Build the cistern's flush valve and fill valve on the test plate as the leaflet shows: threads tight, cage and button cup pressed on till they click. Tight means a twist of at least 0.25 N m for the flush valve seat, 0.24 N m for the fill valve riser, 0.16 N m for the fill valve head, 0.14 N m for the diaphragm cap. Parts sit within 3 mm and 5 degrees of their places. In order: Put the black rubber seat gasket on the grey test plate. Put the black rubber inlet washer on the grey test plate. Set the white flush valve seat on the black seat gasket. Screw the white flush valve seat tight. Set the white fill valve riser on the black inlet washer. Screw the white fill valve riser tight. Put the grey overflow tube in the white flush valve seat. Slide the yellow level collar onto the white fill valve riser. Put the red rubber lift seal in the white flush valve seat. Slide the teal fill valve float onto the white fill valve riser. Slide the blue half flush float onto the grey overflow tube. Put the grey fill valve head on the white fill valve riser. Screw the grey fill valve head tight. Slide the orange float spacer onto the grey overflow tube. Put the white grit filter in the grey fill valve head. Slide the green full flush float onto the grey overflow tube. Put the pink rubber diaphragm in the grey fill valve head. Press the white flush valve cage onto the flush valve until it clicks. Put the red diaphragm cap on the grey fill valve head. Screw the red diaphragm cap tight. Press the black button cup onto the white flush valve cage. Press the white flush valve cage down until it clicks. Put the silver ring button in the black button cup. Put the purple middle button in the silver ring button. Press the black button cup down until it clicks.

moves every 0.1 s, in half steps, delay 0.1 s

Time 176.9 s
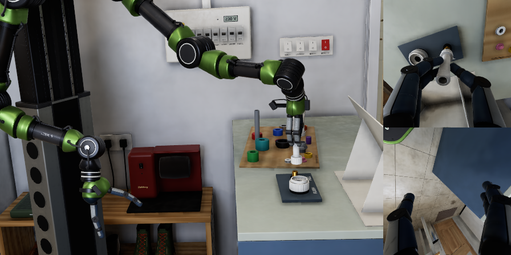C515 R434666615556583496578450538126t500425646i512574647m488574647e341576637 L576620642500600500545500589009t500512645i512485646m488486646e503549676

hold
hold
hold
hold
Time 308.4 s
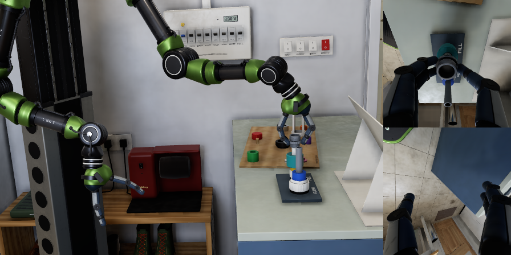C515 R435656615555583496578450538126t500425646i512574647m488574647e341565637 L574619642499600500596501471033t500526645i512474647m488477646e485560694

hold
hold
L501500501500502500500
hold
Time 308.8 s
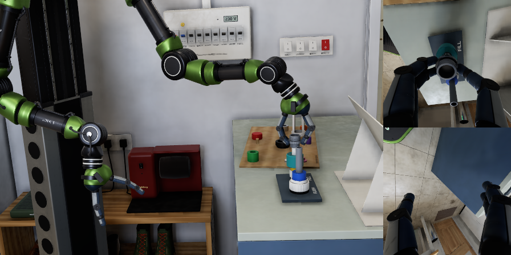C515 R435656614555583496578450538126t500425646i512574647m488574647e341565637 L574619642500600500594500466033t500526645i512474647m488477646e485560694

hold
L500500503500500500500t500489497i500512497m500509498
L500500503500496500500t500496499i500504499m500503499
L500500503500486500500t500501500i500499500m500499500
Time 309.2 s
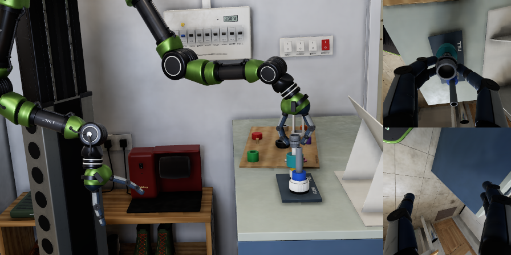C515 R435656614555583496578450538126t500425646i512574647m488574647e341565637 L574619642499600500594501466033t500526645i512474647m488477646e485560694

L500500503500472503500t500502500i500498500m500498500
L500498503501442507500t500503500i500497500m500497500
L501496504501412513500
L501494504500382514500t500502500
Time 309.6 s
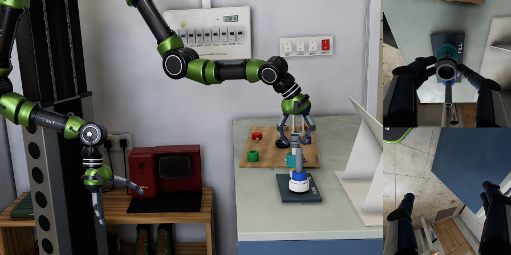C515 R435656614555583496578450538126t500425646i512574647m488574647e341565637 L575619642496600500599504491040t500529645i512471647m488473646e487558692

L501492507499364516500
L501490507496352516500
L501490507492346514500
L500490508489344514500t500499500m500499500
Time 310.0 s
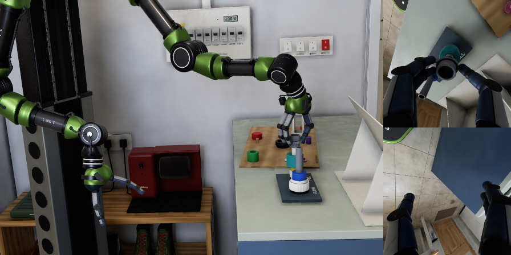C515 R435656614555583496578450538126t500425646i512574647m488574647e341565637 L575618643489599491578514561041t500530645i512470647m488473646e496550686

L497490508487344510500
L496492507490346507500
L493494507493346504500m500499500
L492494503496346501500
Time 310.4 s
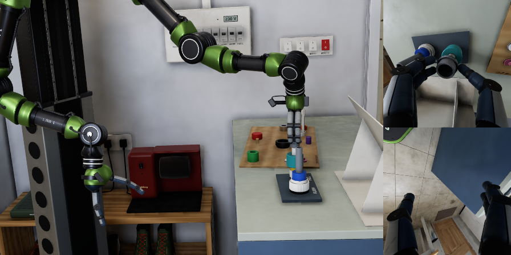C515 R435656615555583496578450538126t500425646i512574647m488574647e341565637 L574617643499597478506522597041t500530645i512470647m488472646e502545684

L492496503499344501500
L492496500501344501500
L492498500503344503500
L492498497501346504500
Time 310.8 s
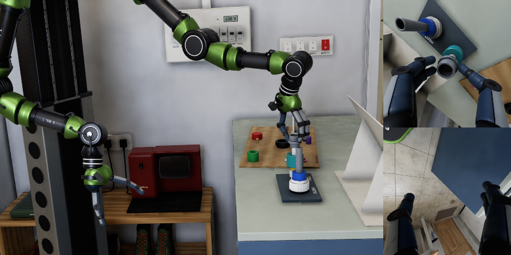C515 R435656615555583496578450538126t500425646i512574647m488574647e341565637 L574617643517597483431523569042t500530645i512470647m488471646e504542684

L493498496500346503500
L494498497500346503500
L496498496500344503500
L497498497500344503500
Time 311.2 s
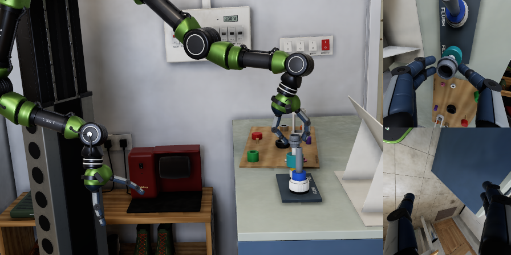C515 R435656614555583496578450538126t500425646i512574647m488574647e341565637 L574617642523597504404523485041t500530645i512470647m488471646e505543685

L499498496499346501500
L499498496499358501500
L497498497499378501500t500501500
L497496497499416501500m500499500
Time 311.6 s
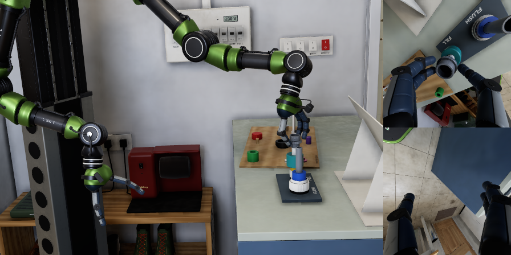C515 R435656615555583496578450538126t500425646i512574647m488574647e341565637 L574617642514597518439523424042t500530645i512470647m488471646e503545687

hold
hold
hold
hold
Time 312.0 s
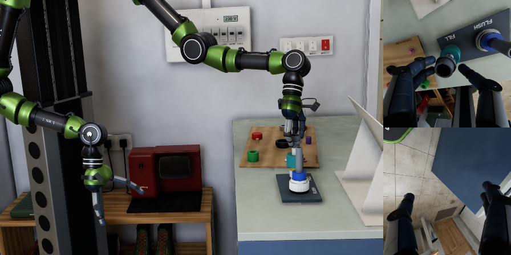C515 R435656614555583496578450538126t500425646i512574647m488574647e341565637 L574617641511598519450522416042t500530645i512470647m488471646e502546688

hold
L499498501t500497500i500505499m500504500
Lt500496500m500505500
Li500505500
Lt500496500i500504500m500505500
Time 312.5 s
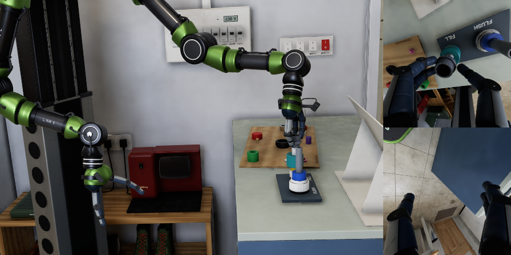C515 R435656615555583496578450538126t500425646i512574647m488574647e341565637 L574617641511598519450522416035t500527645i512474646m488474646e502547688

L499498501501502499500t500496500i500504500m500499500
L499500501501504499500i500505500m500499500
L499500501500510500500t500498500i500502500m500503500
L497500503500520500500t500493498i500506498m500508498
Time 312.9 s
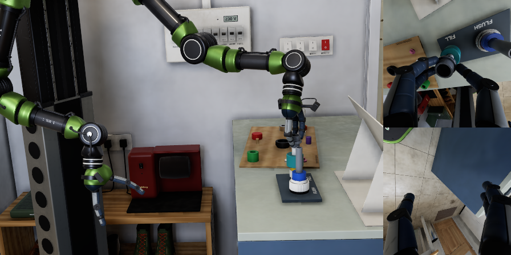C515 R435656615555583496578450538126t500425646i512574647m488574647e341565637 L574617641512597519448523417033t500525645i512476647m488474647e502546688

L496498504500546500500
L494500506500576500500t500491497i500507498
L494498506500608500500t500491497m500507498
L494498509500630500500
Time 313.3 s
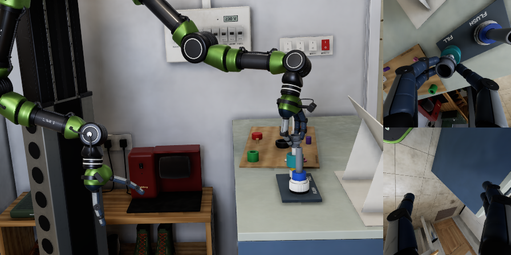C515 R435656614555583496578450538126t500425646i512574647m488574647e341565637 L574617642518597514424523439031t500525645i512477646m488476646e503545687

L496498510500644500500t500489497i500507498m500508498
L497498511500650500500t500487496i500508498m500509498
L500498511501654501500t500486495i500509497m500510497
L501498510501654501500
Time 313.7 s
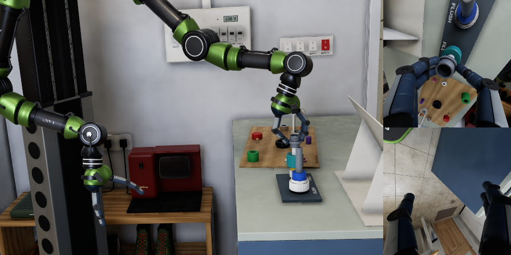C515 R435656614555583496578450538126t500425646i512574647m488574647e341565637 L573617642523597497403524511030t500525645i512478646m488477646e504543685

L504498510501654501500t500486496
L506498508503654500500m500509498
L507498507501654499500
L509498506501656499500
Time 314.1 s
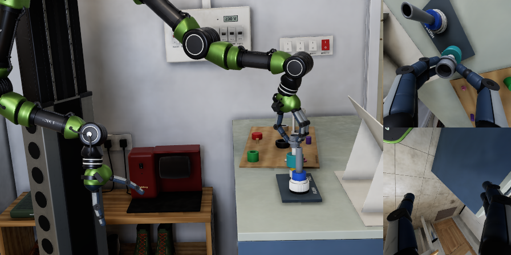C515 R435656615555583496578450538126t500425646i512574647m488574647e341565637 L574617643511597479452523584030t500525644i512478646m488477646e504543684

L510498504501656499500
L510498501503656497500
L510498501501656496500
L510498499501656496500
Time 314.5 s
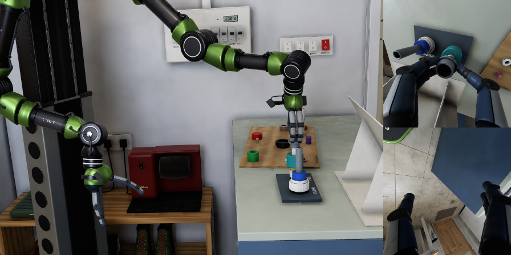C515 R435656615555583496578450538126t500425646i512574647m488574647e341565637 L574617644494597477520523595030t500525644i512478646m488477646e502545685

L510498496500656497500
L508498494500656497500
L507498493499656496500
L506498491499654496500
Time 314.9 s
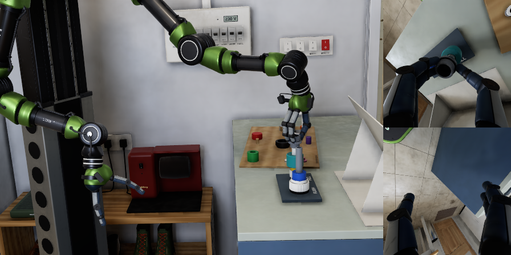C515 R435656615555583496578450538126t500425646i512574647m488574647e341565637 L575617643479597489584524548030t500525644i512478646m488477646e499548686

L503498492499642496500
L501498490499622496500
L501498493497584497500
hold
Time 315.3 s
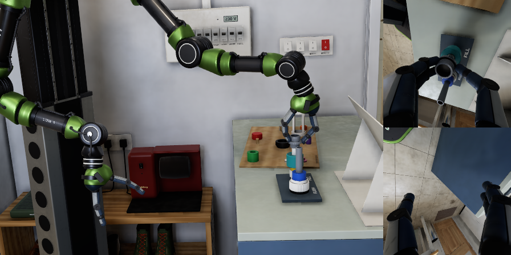C515 R435656615555583496578450538126t500425646i512574647m488574647e341565637 L576618643478597506595523480030t500524644i512477646m488476647e498550688

hold
hold
L499498499499502499500i500510497m500511496
hold
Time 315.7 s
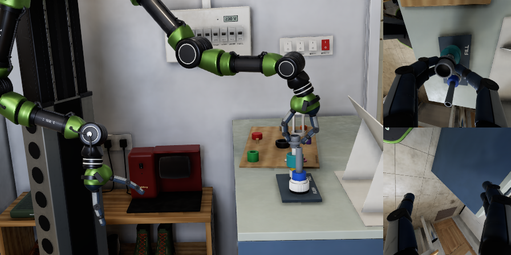C515 R435656615555583496578450538126t500425646i512574647m488574647e341565637 L576618643478597506594523475030t500524644i512477646m488476646e498550688

hold
Lt500491497i500508498m500509498
L499498499500496500500t500497499i500503499m500503499
L499498499500486500500t500501500i500499500m500499500
L499498499500472500500t500502500i500498500m500498500
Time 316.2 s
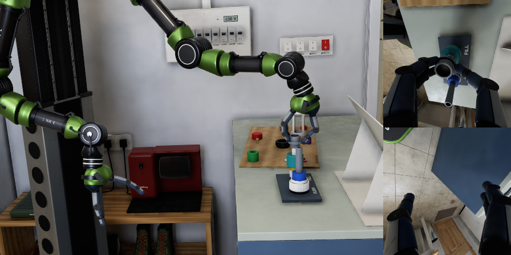C515 R435656615555583496578450538126t500425646i512574647m488574647e341565637 L576618643478597506594523476031t500524644i512477646m488475646e498550688

L499498501499442499500t500503500i500497500m500497500
L497498503499412499500t500503500i500497500m500497500
L496498507500384500500
L497498508500366500500
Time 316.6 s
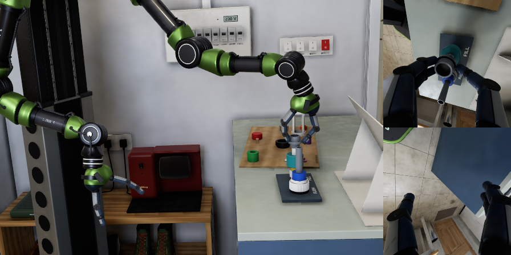C515 R435656614555583496578450538126t500425646i512574647m488574647e341565637 L575618642477597498597523507037t500527645i512473646m488472646e498550687

L496498510500356500500i500498500
L496498510501350499500i500499500
L494498509501348499500
L494498506503348500500
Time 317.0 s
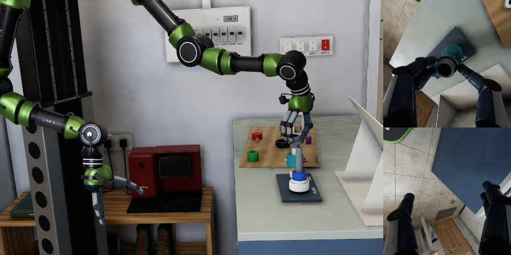C515 R435656614555583496578450538126t500425646i512574647m488574647e341565637 L575618643485597482565524573040t500529645i512472646m488471646e500547686

L493498504503348500500
L492496503503348500500
L492498503501348501500
L490498501501348501500
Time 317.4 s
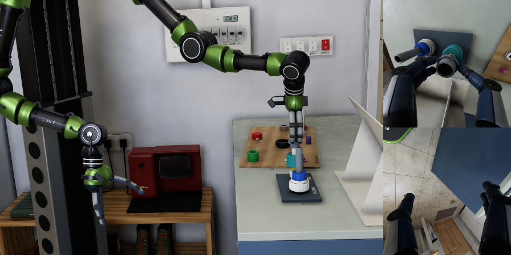C515 R435656615555583496578450538126t500425646i512574647m488574647e341565637 L574618643503597477490523597040t500529645i512472646m488471646e502544684

L492496500501348501500
L490498499501348501500t500499500
L492496497501348501500
L493498496500348503500
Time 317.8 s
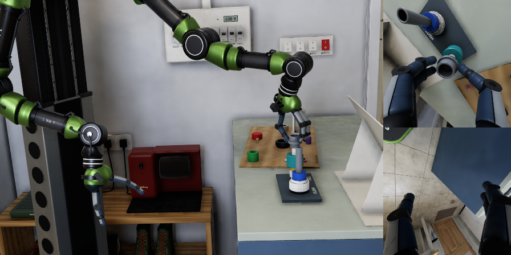C515 R435656615555583496578450538126t500425646i512574647m488574647e341565637 L574618643520597488417524550040t500529645i512472646m488471646e504542684

L496498496499348501500t500498500
L496498496499348501500
L497498497499348501500
L499498496499350501500
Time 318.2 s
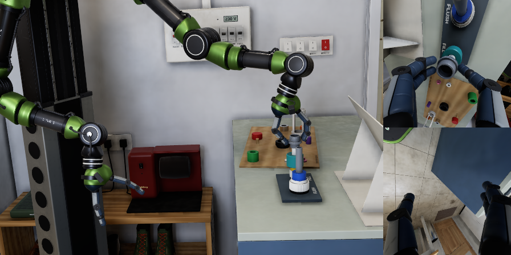C515 R435656614555583496578450538126t500425646i512574647m488574647e341565637 L574618642523597504404524483040t500529645i512472646m488471646e504543686

L499498496499362501500
L500498497499380501500
L499498499497416500500
hold
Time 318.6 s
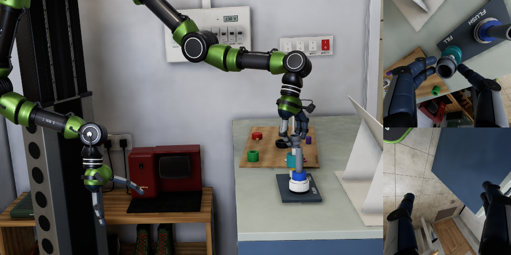C515 R435656614555583496578450538126t500425646i512574647m488574647e341565637 L574617642513597519444523421039t500528645i512472646m488471646e502546687

Lt500501500
L497498500t500502500i500499500
hold
hold
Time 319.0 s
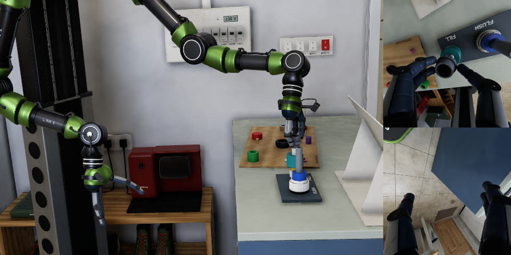C515 R435656615555583496578450538126t500425646i512574647m488574647e341565637 L574618641512597520451523416041t500529645i512471646m488471646e502547688

Lt500497500i500504500m500504500
L497498500499502501500m500505500
hold
Lt500497500i500504500m500505500
L497498503500502500500t500497501i500504500m500499500
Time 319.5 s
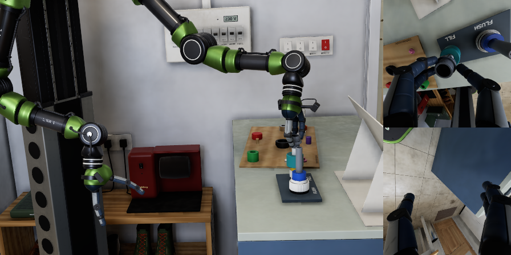C515 R435656615555583496578450538126t500425646i512574647m488574647e341565637 L574618641511598519450522416035t500526645i512475646m488474647e502547688

L496498501500504500500t500497501i500501500m500499500
L496498501500510500500t500498499i500502499m500503499
L496498501500522500500t500492497i500506498m500508498
L496498504500548500500t500491497i500509498m500510498
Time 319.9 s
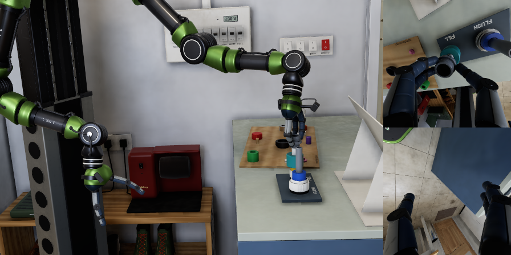C515 R435656614555583496578450538126t500425646i512574647m488574647e341565637 L574617641512598519447522418033t500525645i512475646m488474647e502547688

L496498504500576500500
L494498506500606500500t500491497i500509498
L494498509500630500500t500490497
L494498509500644500500t500488497i500509498m500509498
